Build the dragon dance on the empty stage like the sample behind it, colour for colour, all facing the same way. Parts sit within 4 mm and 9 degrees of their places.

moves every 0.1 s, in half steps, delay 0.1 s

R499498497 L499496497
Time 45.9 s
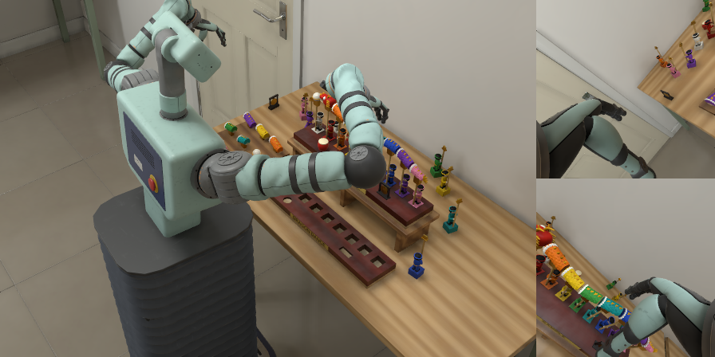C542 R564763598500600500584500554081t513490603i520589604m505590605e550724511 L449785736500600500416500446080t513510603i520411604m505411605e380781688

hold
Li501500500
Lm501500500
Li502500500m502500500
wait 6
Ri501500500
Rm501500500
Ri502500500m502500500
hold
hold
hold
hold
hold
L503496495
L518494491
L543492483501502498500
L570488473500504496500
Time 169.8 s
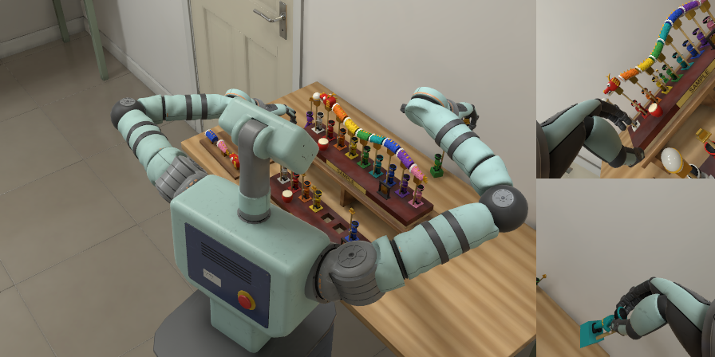C542 R617742564532594513577466554013t512525605i520551605m506550605e613722476 L510789633529594518420534450039t512486604i520435605m505435605e408748592

L500408496
Rt500505499 L500426496
Rt500504499i500498500 L502456496
Rt500503499m500498499 L501480498
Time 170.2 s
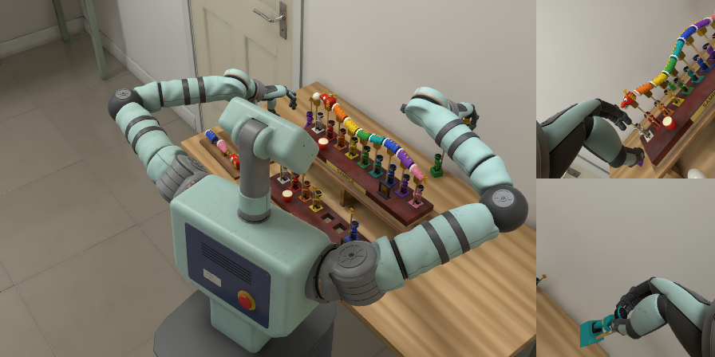C542 R617742564532594513577466554014t512525605i520551605m506551605e613722476 L510774632529594518420534450039t512486604i520435605m505435605e408742591

Rt500503499i500499500
Rt500502499
Rm500499500 L499496497
Rt500504499m500498499
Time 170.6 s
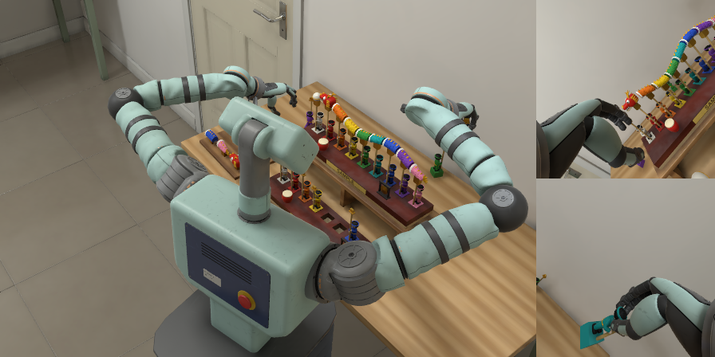C542 R617742564532594513577466554015t512524604i520551605m506551605e613722476 L510774633529594518420534450039t512486604i520435605m505435605e408741591

Rt500508498i500497499m499497499 B499503498
Rt501511497i499496499m499495498 B498509494
Rt501511497 B497516489
Ri499495499m500495498 B495522485
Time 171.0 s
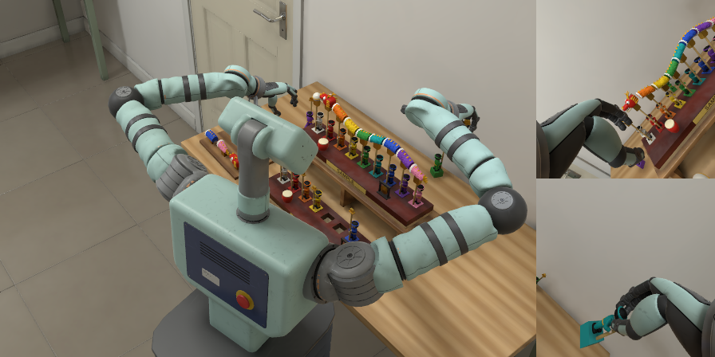C542 R617742563532594513578466553013t512525604i520551605m505550605e611722476 L511773633529594518420534451039t512486604i520435605m505435605e407741593

B493528481
Rt500506499i500497499m500497499 B493535477
Rt500505499i500498499 B492540473
Rt500504499m500498499 B491545469
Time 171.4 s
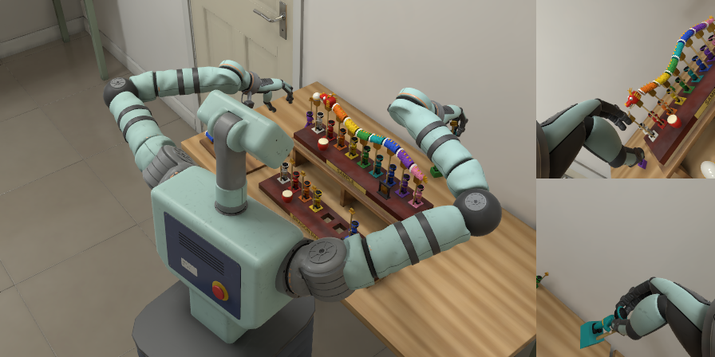C542 R607742561533594511581466547013t512525604i520550605m505550605e595722474 L507773639530594516416534457039t512486604i520435605m505435605e401741607

Rt500504499i499499499 B490550466
B489554464
B488558461
Rt501506499i500498500m500497499 B488562458
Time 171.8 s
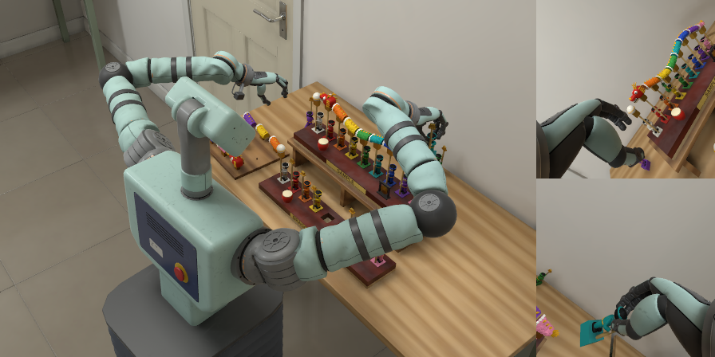C542 R593742558534594507586466538014t512525604i520551605m505550605e572722474 L503774647532594512412534467039t512486604i520435605m505435605e394741628

Rt501508498i500497500 B487564457
Ri500496499m500496499 B487566455
Rt500506499 B487568454
Rt500504499i499498499m500497499 B487569453
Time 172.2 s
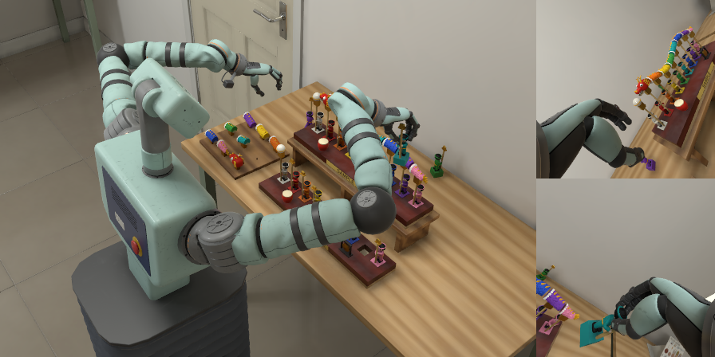C542 R576742558535594502590466526013t513525604i520550605m505550605e543722477 L499774659533594507408534480039t512486604i520435605m505435605e389741654

Rt500504499m500498499 B487569453
B487569453
Rt500503499i500499500 B487569454
B487567455
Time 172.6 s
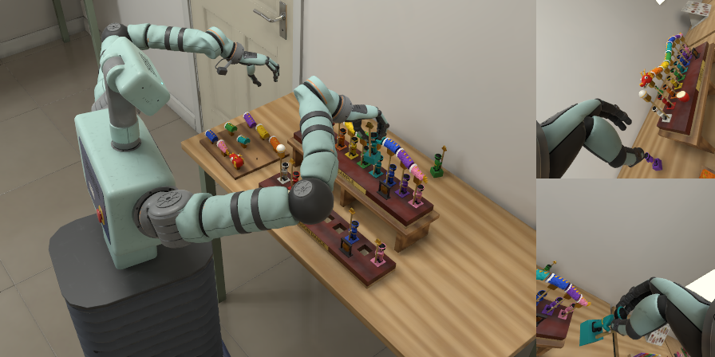C542 R558742560535594497593466512014t512524604i520551605m506550605e514722485 L496774671534594502406534493039t512486604i520435605m505435605e387742683

Rt500504499 B487565456
Rt500505499 B488562458
B489559460
B489555463
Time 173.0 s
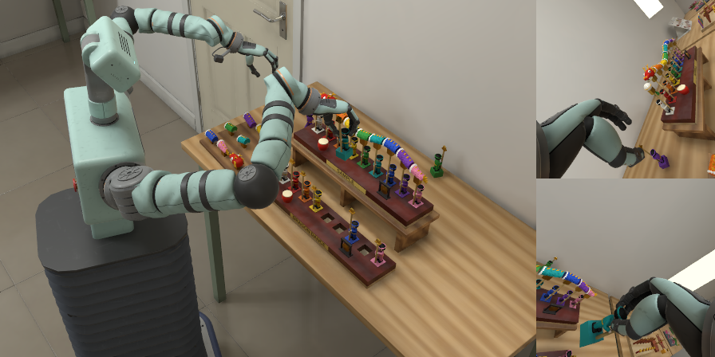C542 R543742565534594492594466500013t512525604i520551605m506550605e489722495 L496774683534594498406534506039t512486604i520435605m505435605e390742708

B489551466
B490546469
B492541472
B493535476
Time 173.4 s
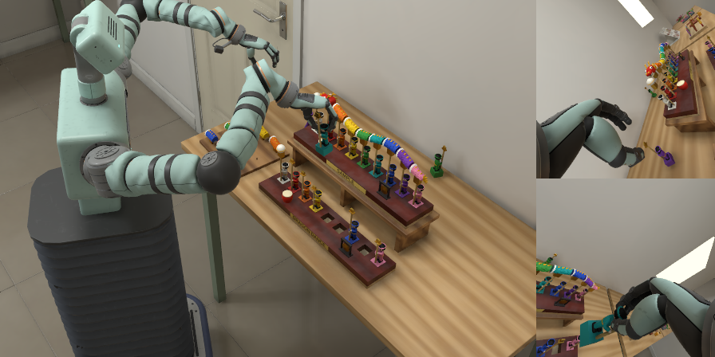C542 R532742569533594489594466491013t512525604i520551605m506550605e475722503 L496774691534594495407534514039t512486604i520435605m505435605e392742723

B494530480
B495524484
B496517488
B497510492
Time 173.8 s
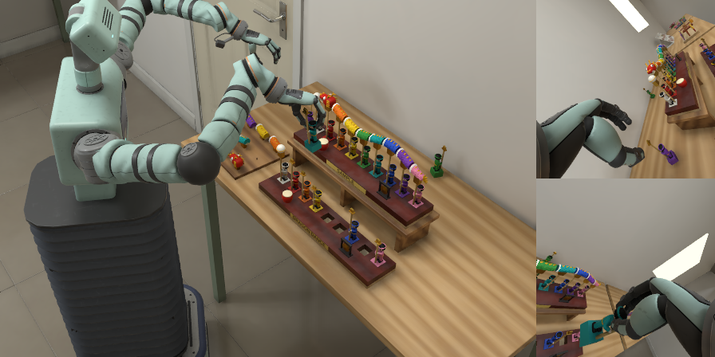C542 R526742572532594487593466486013t512525604i520551605m506550605e462722511 L498774696533594493408534520039t512486604i520435605m505435605e396742737

hold
hold
hold
Rt500503499
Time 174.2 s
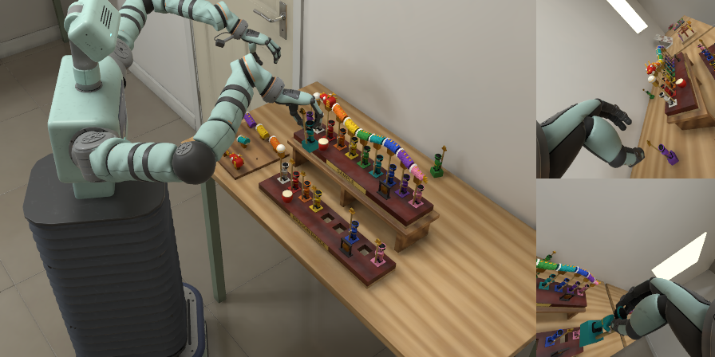C542 R525742571532594487593466485013t512525604i520551605m506550605e461722512 L498774695533594493408534520039t512486604i520435605m505435605e396742738

hold
hold
Rt500505499
Rt500507499i499497499m500497499
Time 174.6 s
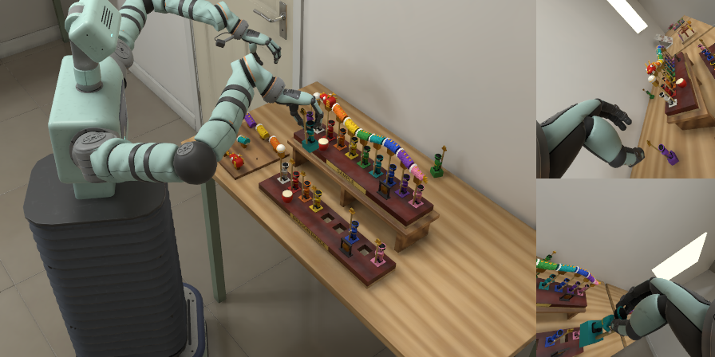C542 R525742572532594487593466485014t512524604i520551605m506550605e461722512 L498774696533594493408534520039t512486604i520435605m505435605e396741738

hold
hold
R509508500t500505499 L506496496503506503500
R519524502499498502500t500504499i500498500 L519500498507516508500
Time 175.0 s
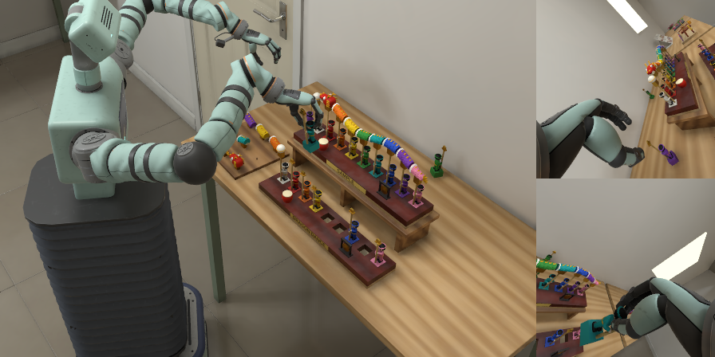C542 R526743572532594487593466485013t512525605i520551605m506550605e462722512 L498774695532594493408533522039t512486604i520435605m505435605e397742738

R529558504 L540524494516530514500
R534592503499498502500t500503499m500498499 L557554491525542518500
R537616502498496504500i500499499 L568578487528546520500
R535626501t500502499 L570594486530546516500
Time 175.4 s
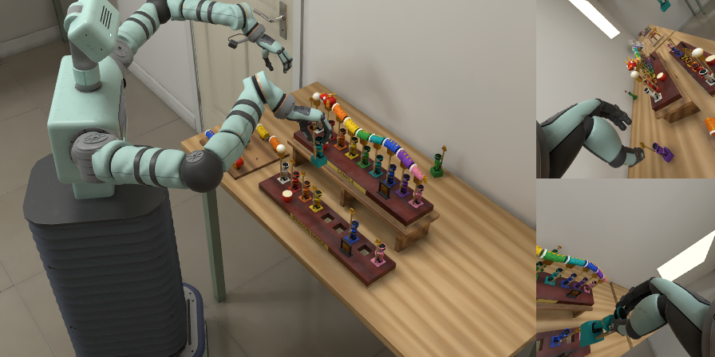C542 R534762573530594486594468487014t512524605i520551606m506550605e466733514 L510785694518598501416515552039t512486604i520435605m505435605e415752733

R532626502499498502500m500499500 L568598485532546512500
R530626503 L564596485533546509500
R530626503500496500500t500507499i499498500m499497499e515566525 L554586488533540504500
R530624503501496503500t501511497i499496499m499495498 L544570491530534503500
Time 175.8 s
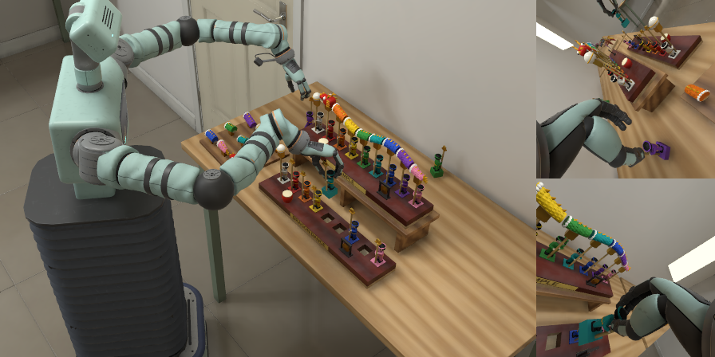C542 R542792574529595486595470489014t512524604i520551605m506550606e469748517 L525807692513597519438493578039t512486604i520435605m505435605e435763718

R527608504501498503500t501512497i499495499 L528544496522524501500
R525590503499498502500t501509498 L515522496514516498500
R519560502t500506498i499497499m500496498 L505506498508508497500
R510532502500498500500t500504499m500497499
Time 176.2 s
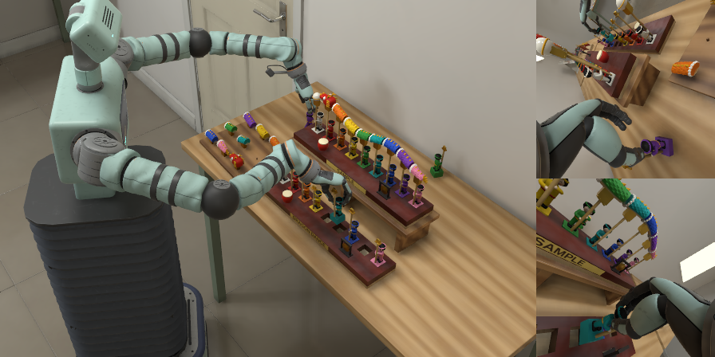C542 R548813575527595486596472491012t513526604i520550605m505550605e471759523 L530814691516595528450484585039t512486604i520435605m505435605e441766711

R504512502t500503499i500498499
Ri500499500m500498500
Rm500498499
hold
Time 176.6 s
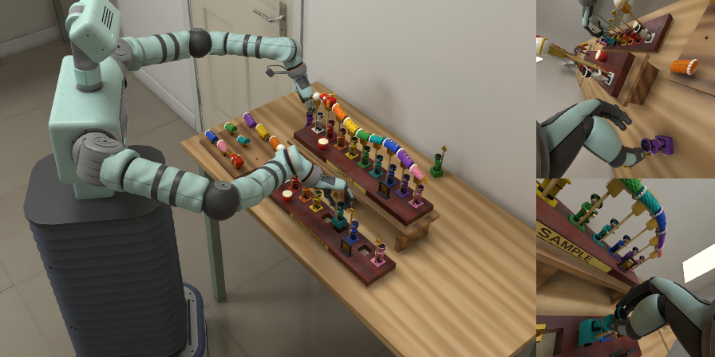C542 R549815575527595486596472491013t512525604i520551606m505550606e471761524 L529814692516595528450484585039t512486604i520435605m505435605e441766711

Rt500503500
Rt500502500
Rm500499500
hold
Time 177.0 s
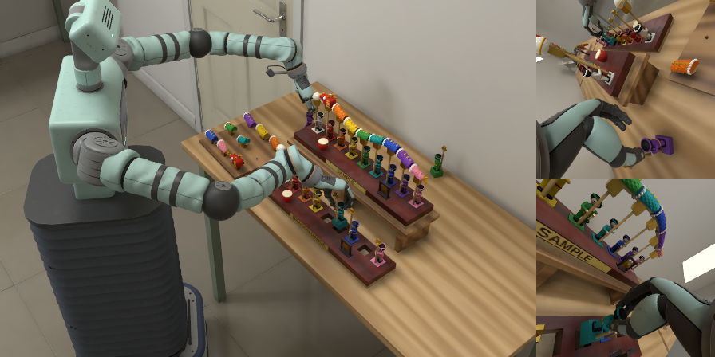C542 R549815575527595486596472491014t512524605i520551606m505550605e471761524 L529814692516595528450484585039t512486604i520435605m505435605e441766711

hold
hold
hold
R502498496501500507500t500502500
R508502497501500516500
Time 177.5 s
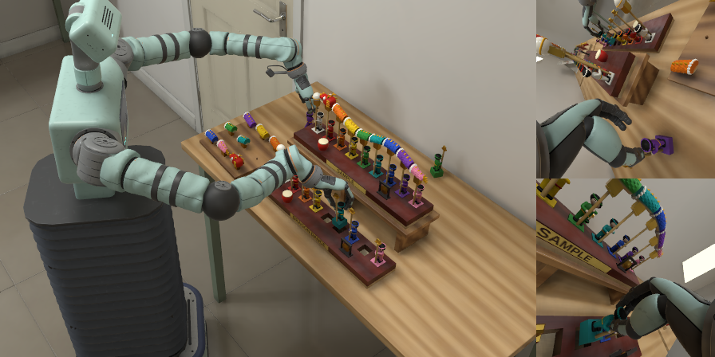C542 R549815575527595486596472491014t512524605i520551606m505550606e471761524 L529814692516595528450484585039t512486604i520435605m505435605e441766711

R509502500500500520500
R509502500500500520500
R510502498501500518500t500502499e509492528
R508500497501500518500
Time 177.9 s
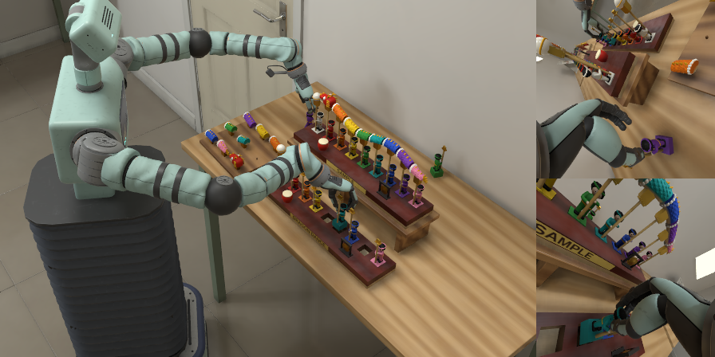C542 R551817574511598486599487491014t512524605i520551606m505550606e473759529 L529814692516595528450484585039t512486604i520435605m505435605e441766711

R503500499
R498500499499500497500
R496502498497500488500
R496502498496500485500
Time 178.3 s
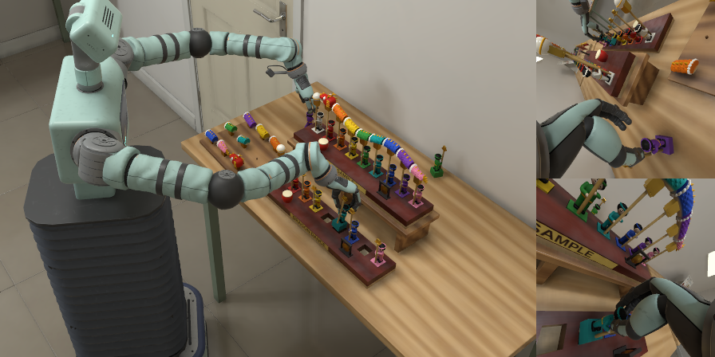C542 R552817574508599486599491491014t512524605i520550606m505550606e473759531 L530814692516595528450484585039t512486604i520435605m505435605e441766711

R494504499498500490500
R491504500499500493500
R489506499501500494500
R489506499501500494500
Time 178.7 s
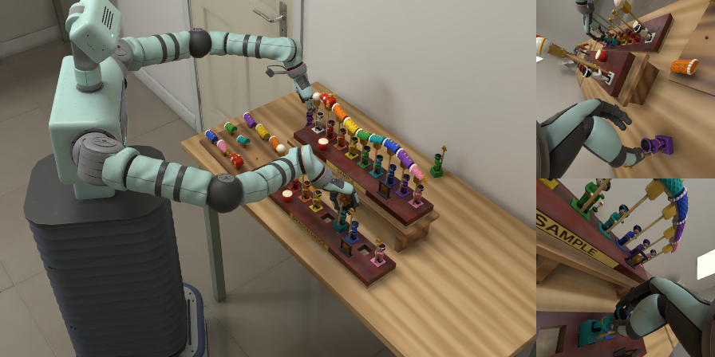C542 R552819575515598484598484491014t512524605i520550606m505550606e472760530 L529814692516595528450484585039t512486604i520435605m505435605e441766711

R489506499501500494500
R491506500
R496506500
R498508499
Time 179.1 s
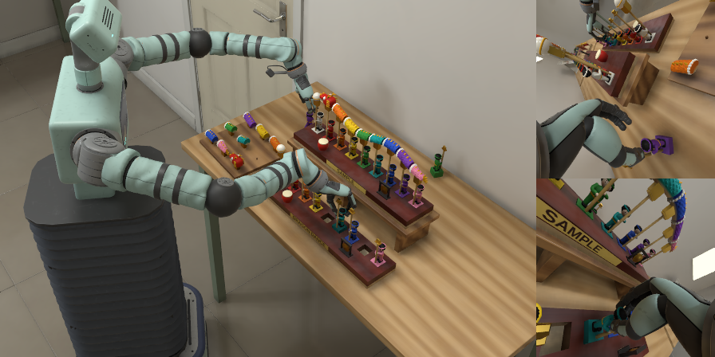C542 R550821575518597485598480491014t512524605i520550606m505550606e472762528 L529814692516595528450484585039t512486604i520435605m505435605e441766711

R498506499
hold
R496498498
hold
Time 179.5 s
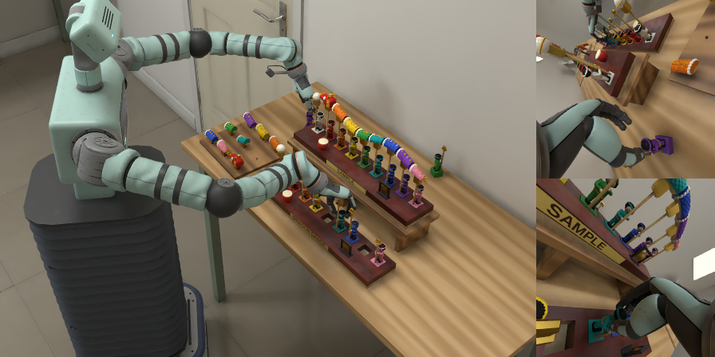C542 R550823575518597485598480491014t512524605i520550606m505550606e472763528 L529814692516595528450484585039t512486604i520435605m505435605e441766711

hold
Rt500501500 L503524508500502500500t500496500i500505500m500504500
R498500499t500501500i500499500m500499500 L508548517502504501500t500490500i500510500m500510500
R498500499t500499500i500501500m500501500 L506548516t500488500i500512500m500512500
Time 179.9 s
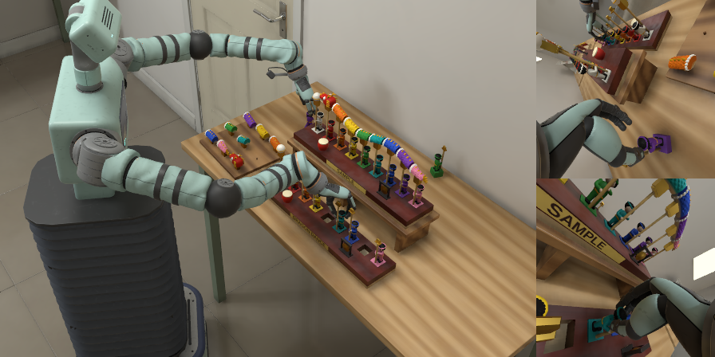C542 R550823575518597485598480491014t512523605i520550606m505550606e472763529 L531820694516595528451483586031t513483604i520439605m505439605e442768709

Rt500498500i500502500m500502500 L504536511t500499500i500501500m500501500
Rt500497500i500503500m500503500 L500518504501500498500t501496499i499503499m500502499
R496496498t500497500i500504500m500503500 Lt500502500i500503500m500504500
R496486500t500493500i500509500m500510500 Lt500497500i500504500m500503500
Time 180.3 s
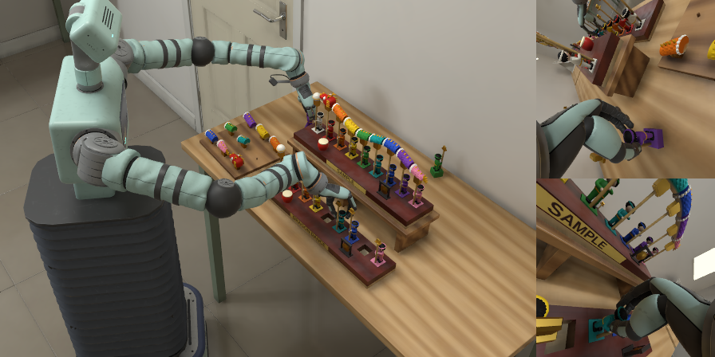C542 R550823575518597485598480491020t512521605i520553606m505553606e472763528 L531825695517594528451483586020t513477604i520445605m505445605e442771707

R492470503t500490500i500513500m500513500 Lt500494499i500504499m500504499
R484450510502498501500t501493500i500510500e502472492 L498496499t501490498i499505499m500504498
R475436521504494502500t501497500e500462487 Lt500495499i500502499m500503499
R457428535507488503500e499462484 Lt500495499i500503499m500504499
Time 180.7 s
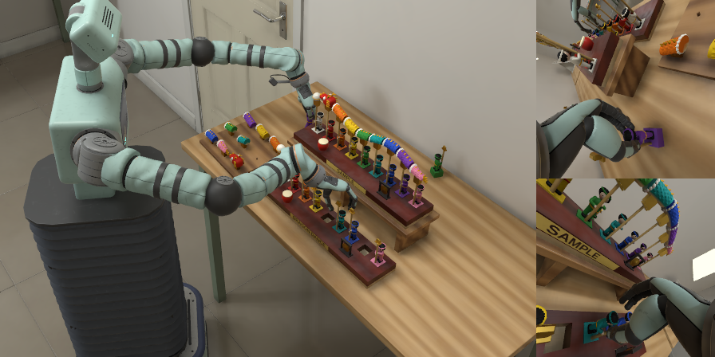C542 R547814577518597487598481493040t513513605i520565606m505565606e472757526 L532825695517594528451483586015t513475604i520448605m505446605e443771707

R441428552509484504500e498464486 L496492498
R427438568510482507500e503468499 L495480497
R416450578511480510500 L496460498500496500500t500494499
R410462586511480510500 L497428497500490500500
